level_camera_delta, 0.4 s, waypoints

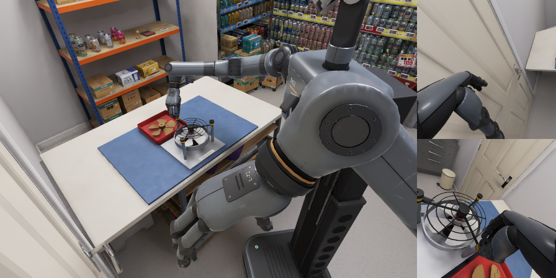R -211 769 1121, 0 100 0, -25 0 -97, 17, tips 17 30 123, 25 63 125, 6 65 125, -14 42 56. L 7 331 188, 0 100 0, 99 0 13, 96, tips 17 13 122, 29 -106 123, 6 -107 125, -18 -107 121. Base. Camera 946, -3 65 76, 100 5 0

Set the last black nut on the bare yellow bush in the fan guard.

R500510500500500500485t501512497i499493498m500494498r500500500 L500500500 B500500500
